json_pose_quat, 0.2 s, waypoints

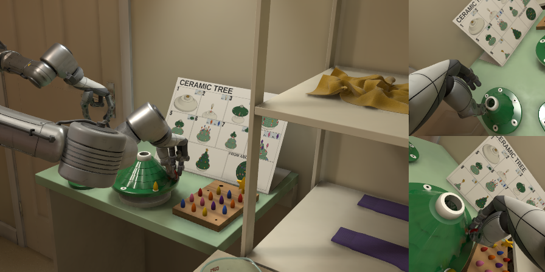R 707 -203 79, 16 -6 -98, 84 53 10, 5, tips 16 38 135, 27 58 136, 7 59 135, -11 46 62. L 626 147 152, 0 0 -100, -100 -1 0, 43, tips 14 -21 134, 26 -80 136, 7 -80 135, -11 -43 71. Base. Camera 86 -1229 655, 54 76 -36, 82 -57 2
{"right": {"position": [0.707, -0.203, 0.079], "rotation": [0.086, 0.483, 0.872, 0.011], "gripper": 0.005, "thumb": [0.016, 0.038, 0.135], "index": [0.027, 0.058, 0.136], "middle": [0.007, 0.059, 0.135], "ring": [-0.011, 0.046, 0.062]}, "left": {"position": [0.626, 0.147, 0.152], "rotation": [0.001, -0.709, 0.705, 0.002], "gripper": 0.043, "thumb": [0.014, -0.021, 0.134], "index": [0.026, -0.080, 0.136], "middle": [0.007, -0.080, 0.135], "ring": [-0.011, -0.043, 0.071]}, "base": [0.000, 0.000, 0.000]}

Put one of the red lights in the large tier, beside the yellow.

{"right": {"gripper": 0.006, "thumb": [0.017, 0.038, 0.134], "index": [0.026, 0.059, 0.136], "middle": [0.007, 0.060, 0.135], "ring": [-0.011, 0.045, 0.063]}, "left": {"thumb": [0.013, -0.021, 0.134], "index": [0.026, -0.081, 0.135], "ring": [-0.011, -0.044, 0.071]}}
